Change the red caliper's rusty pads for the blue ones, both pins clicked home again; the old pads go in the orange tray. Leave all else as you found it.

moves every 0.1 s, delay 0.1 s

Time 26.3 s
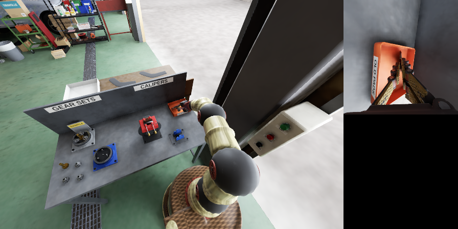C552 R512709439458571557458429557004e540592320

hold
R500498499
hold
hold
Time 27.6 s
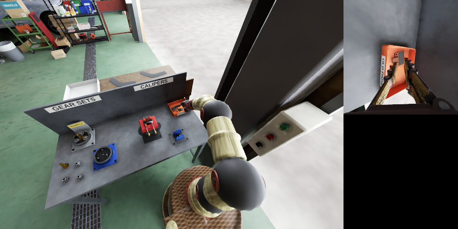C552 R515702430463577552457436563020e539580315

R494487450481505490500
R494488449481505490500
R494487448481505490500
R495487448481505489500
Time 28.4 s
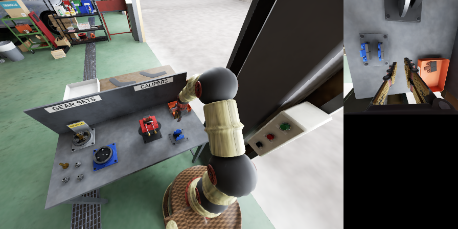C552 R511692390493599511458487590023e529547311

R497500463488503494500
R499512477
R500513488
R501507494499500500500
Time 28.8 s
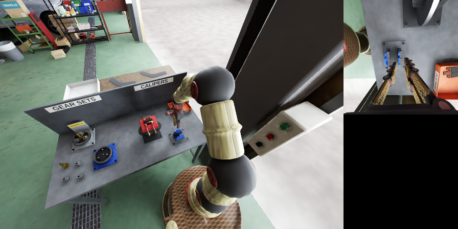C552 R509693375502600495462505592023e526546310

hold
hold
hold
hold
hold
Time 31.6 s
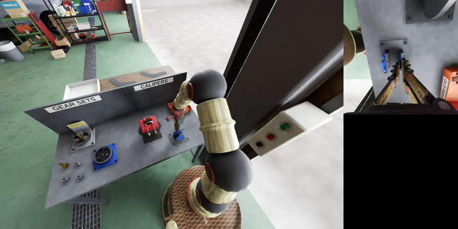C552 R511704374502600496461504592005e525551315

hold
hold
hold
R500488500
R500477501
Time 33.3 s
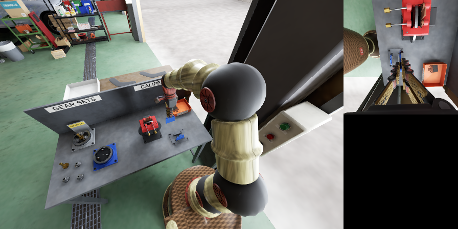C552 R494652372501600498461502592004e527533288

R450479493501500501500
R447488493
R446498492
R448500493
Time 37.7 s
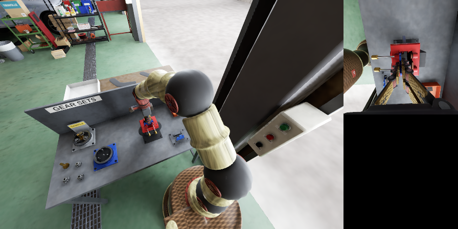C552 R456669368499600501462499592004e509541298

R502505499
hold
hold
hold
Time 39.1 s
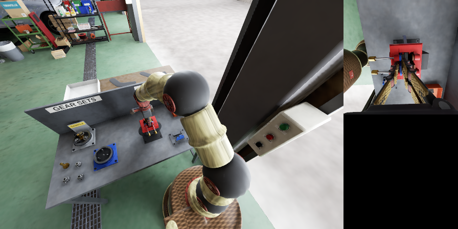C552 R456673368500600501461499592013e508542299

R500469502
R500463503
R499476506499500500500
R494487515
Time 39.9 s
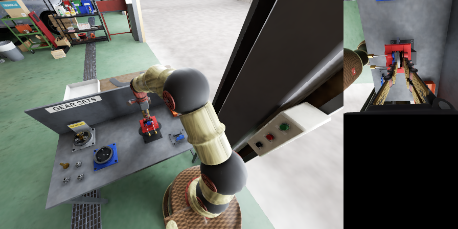C552 R453663375500600500461500592020e508542301

R502510499
R502507499
R501504499
hold
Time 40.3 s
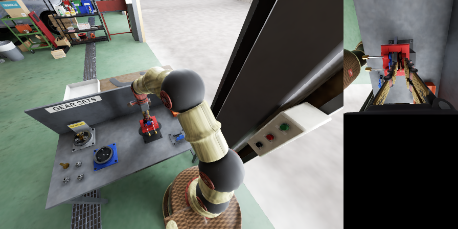C552 R453667376500600500461500592020e506544303

hold
R501499499500500500480
hold
hold
hold
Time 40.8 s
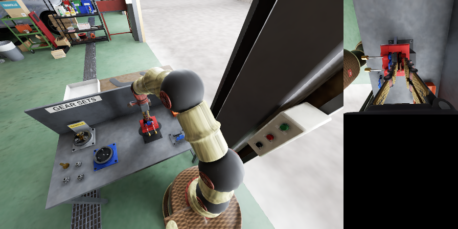C552 R453668376500600500461500592020e506544303

hold
hold
hold
hold
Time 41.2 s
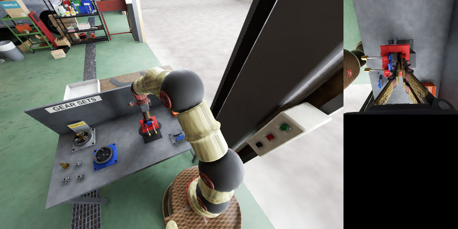C552 R453668376500600500461500592005e506544303

hold
hold
hold
hold
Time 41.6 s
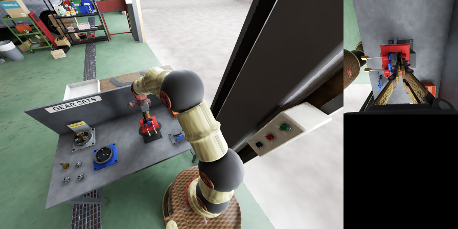C552 R453668376500600500461500592004e506544303

hold
hold
R502497500
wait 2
R502498499
hold
R502496499
R502487499
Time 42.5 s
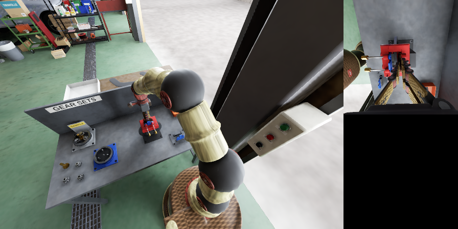C552 R453668376500600500461500592004e506544303

R502476500
R502469500
R502466499
R502459501
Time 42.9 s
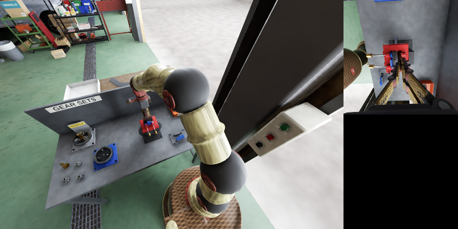C552 R453659376500600500461500592004e508541301

R505453504
R517461515502499501500
R531475527504499502500
R540489536506498504500
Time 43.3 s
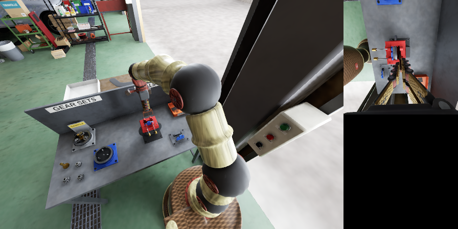C552 R459643382498600503460497592004e514537297

R543496540508497505500
R543501539510497505500
R542503538511497505500
R541507537511497505500
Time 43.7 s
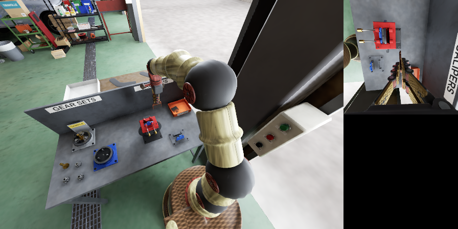C552 R474643396491599513458485589004e520536298

R541511538510497505500
R541517538510497505500
R540523536510497505500
R538527534511498505500
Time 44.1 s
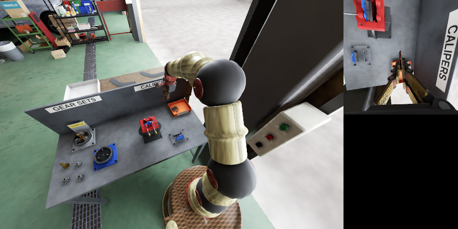C552 R490649412483595525455470584004e526538302

R536530532511498505500
R534533530511497505500
R532536529510497506500
R532537529510497506500
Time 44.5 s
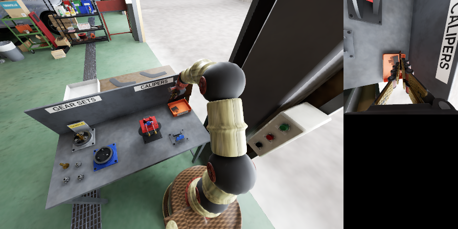C552 R505663427474588539455453576004e533546312

R532538529510497505500
R532537528511498505500
R531537527511498505500
R531537527511497506500
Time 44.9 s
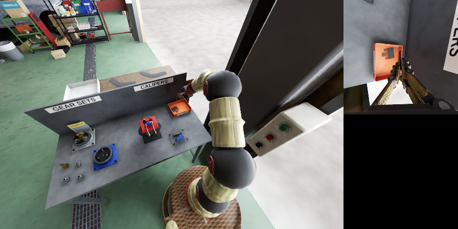C552 R516677438466581547456442569004e538555320

R529535527510497505500
R524530522509498504500
R517522516507499503500
R509511508
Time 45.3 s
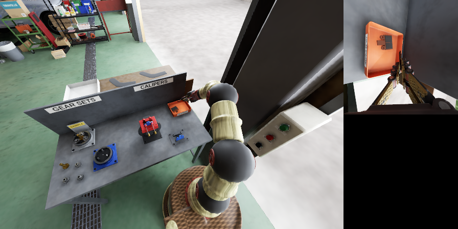C552 R527691448459573555458431559004e546573327

R503503503
R499499499501500500500
hold
hold
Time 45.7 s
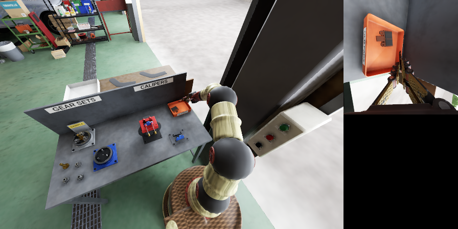C552 R529694450458571557458429557004e548578329

R500498499
hold
hold
R498497498
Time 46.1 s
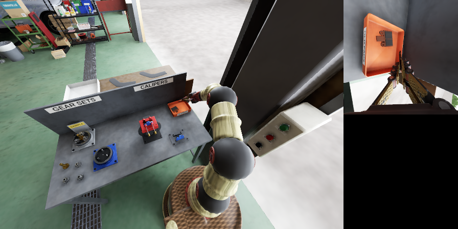C552 R529694450458571557458429557004e548578329

R497498498
hold
hold
hold
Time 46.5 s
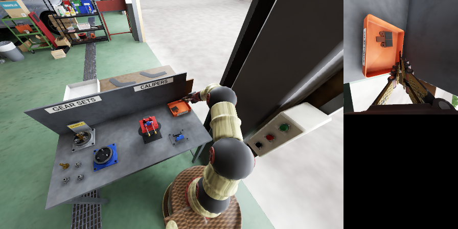C552 R529694450458571557458429557004e548578329

hold
R498510497
R496523496
R496533496
R498531498
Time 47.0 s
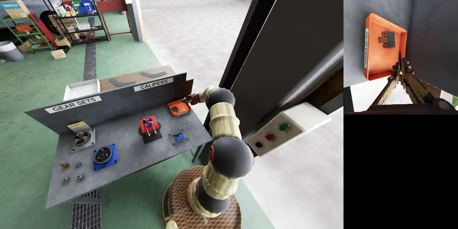C552 R528701449458571557458430557004e548581331

R499524498
R500516498
R500506498
hold
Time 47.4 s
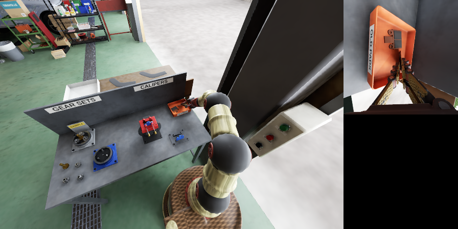C552 R528710449458571557458429557004e548589333

hold
hold
R499498499500500500514
hold
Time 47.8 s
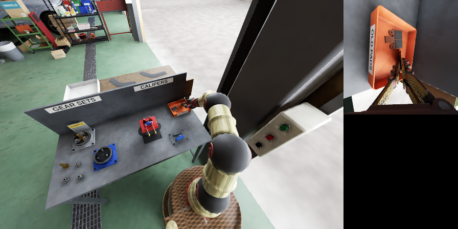C552 R528711449458571557458429557004e548590333

hold
hold
hold
hold
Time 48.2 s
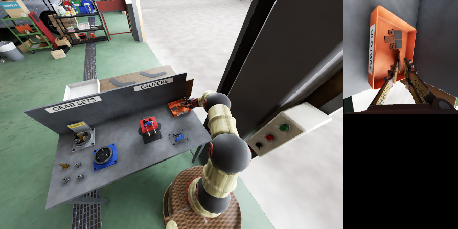C552 R528710449458571557458429557020e548590333

hold
hold
R505489491
R509480481
R507476468497501498503
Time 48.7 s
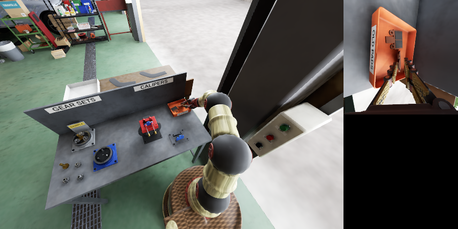C552 R529709447458571557458429557020e548589332

R500480456493502496500
R493484448488504493500
R489488443484504491500
R487489441482505490500
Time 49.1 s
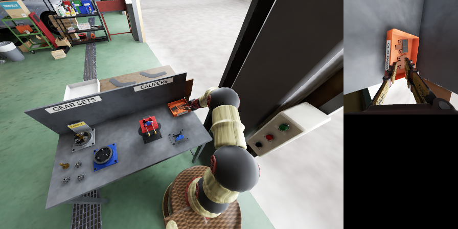C552 R529701430466579550457439566023e546574323

R488490441481505490500
R488489441481505490500
R488489440481504491500
R488489440482504490500
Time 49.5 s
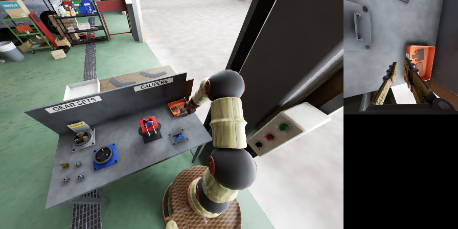C552 R524697407480593531455463582023e539554319

R488489439481505490500
R488489439481505490500
R489489440482505490500
R490489441485504491500
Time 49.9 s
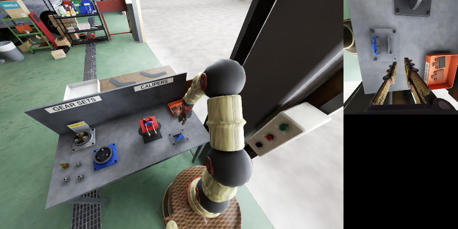C552 R519693383494599509458490590023e533543313

R490491444488503494500
R492502457493502497500
R496513473
R499514487
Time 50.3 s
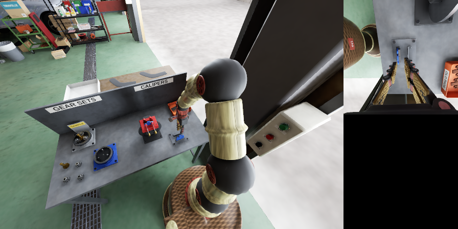C552 R516693364502600496462504592023e529539306

R500506496
R501500499
hold
hold
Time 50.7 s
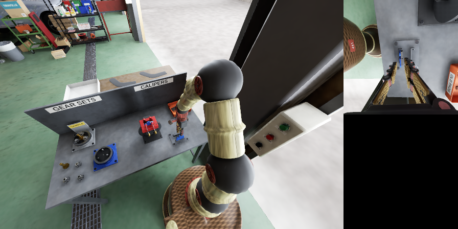C552 R515696362502600495462505592023e528540307

hold
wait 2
R501499500
R502499500
hold
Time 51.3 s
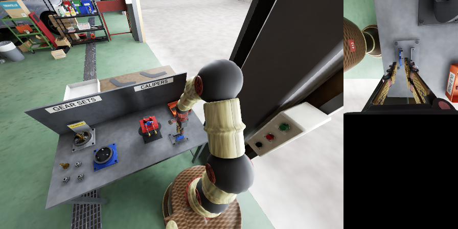C552 R515696362502600495462505592023e528540307

hold
hold
R501509498
R501519498501499500500
R502523497
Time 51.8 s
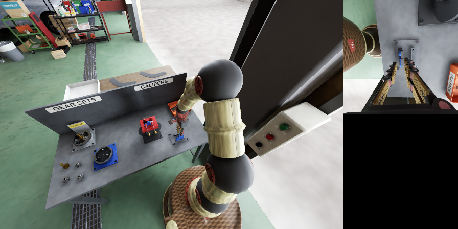C552 R516697362502600496462505592023e528541308

R501518499
R501510498
R501503498
hold
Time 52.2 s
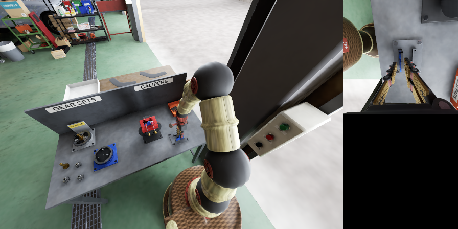C552 R516705361502600496461505592023e526545313

R501498499500500500477
hold
hold
hold
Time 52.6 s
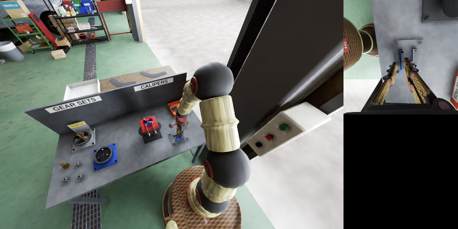C552 R516705361502600496461504592023e526545314

hold
hold
hold
hold
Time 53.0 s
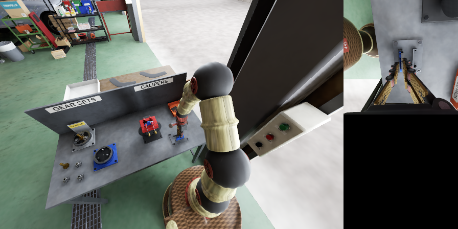C552 R516705361502600496461505592008e526545313

hold
hold
hold
hold
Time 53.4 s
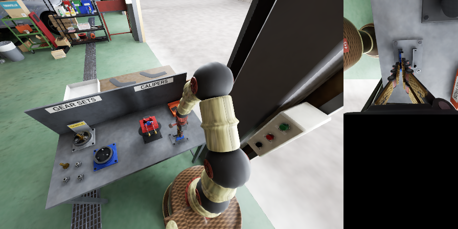C552 R516705361502600496461505592004e526545313

hold
hold
R501488500
R500478500
R499470501
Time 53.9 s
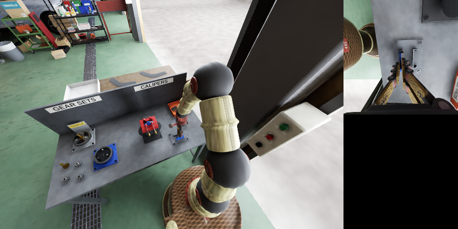C552 R516704361502600496461505592004e527545312

R497467501
R492460503500493501500
R487455503500486501500
R483451504501481501500
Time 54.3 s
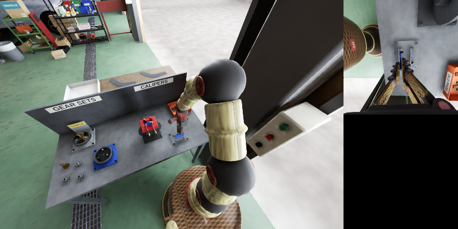C552 R514691362502600496458504591004e528538304

R482450504501479500500
R481449504500479501500
R480450505500479501500
R477453506500479501500
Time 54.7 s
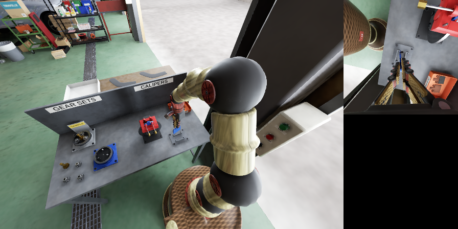C552 R506669364502600498432503573004e529530289

R473456507500479501500
R466461508500479501500
R461466509500479501500
R457474509500479501500
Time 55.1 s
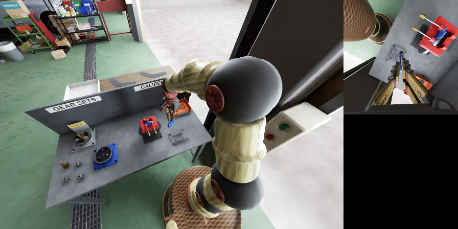C552 R495654366502600499415502553004e528529285

R454480510500479501500
R452486511500480502500
R452490511500480502500
R452495511501479502500
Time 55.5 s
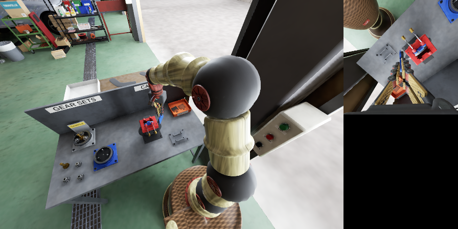C552 R474645371502600499403502522004e519531291

R452497510501479502500
R459499508500480502500
R469499507500480502500
R484499504500475502500
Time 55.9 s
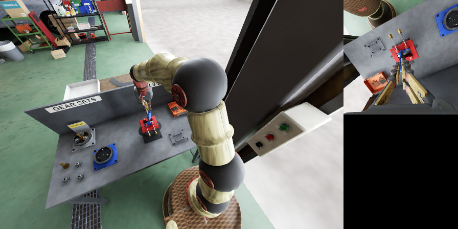C552 R457645375501600500400501496004e513534296

R496498501500468501500
R502497499500460501500
R502497499500454501500
R502498499500452501500
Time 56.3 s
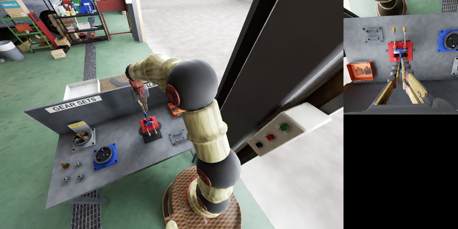C552 R453645376500600500411500454004e510535297

R501499499500451500500
R501499499500451500500
R501498499500451500500
R502498499500452501500
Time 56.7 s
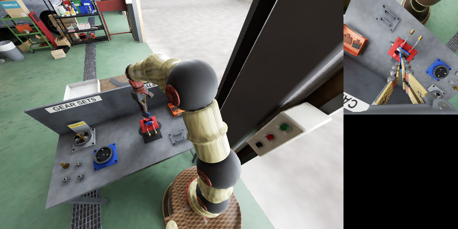C552 R452645376500600500461500408004e510535297

R502497499500453501500
R502497499500460500500
R502498500500469500500
R501503500500483500500
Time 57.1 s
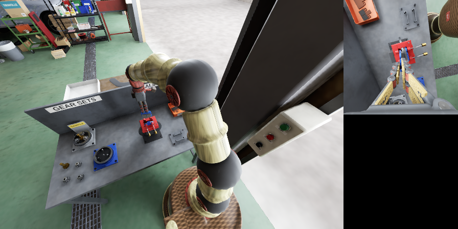C552 R453645376500600500524500403004e510535297

R501508499
R502508499500499500500
R502505499
R502501499
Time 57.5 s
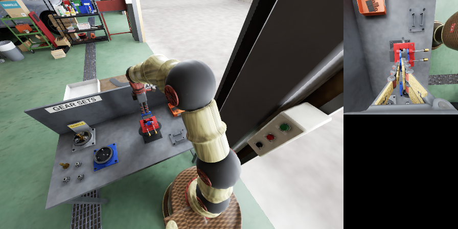C552 R453648376500600500538500408004e510536298

R502500499
hold
R501498499
hold
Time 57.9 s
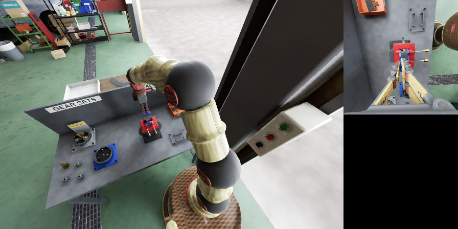C552 R453649376500600500539500408004e509536298

hold
hold
hold
R502497499
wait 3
R502502498500499500500
R501508497
R501514498
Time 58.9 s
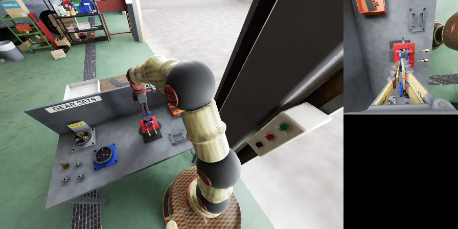C552 R453650375500600500539500408004e509537299

R501516500
R501517500
R501516499
R502519499
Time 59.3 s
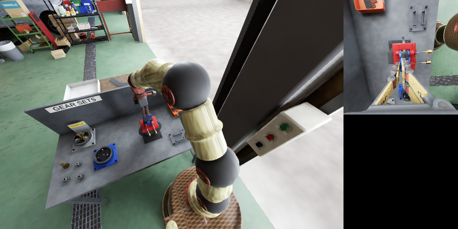C552 R453657375501600500539499408004e508538301

R502521499
R502520499
R502512499
R502504499
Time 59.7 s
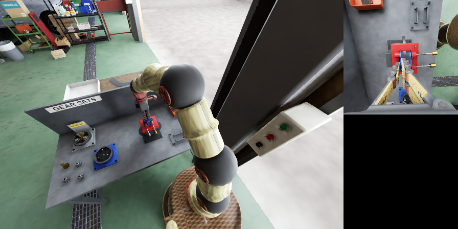C552 R453666375500600500539500408004e506541304

hold
hold
hold
R501498499500500500514
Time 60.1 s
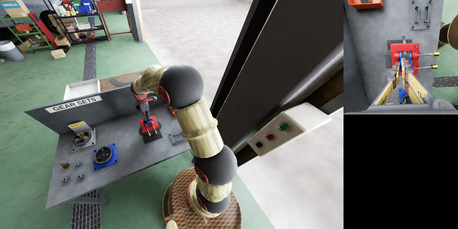C552 R453667375500600500539500408004e505541304

hold
hold
hold
hold
hold
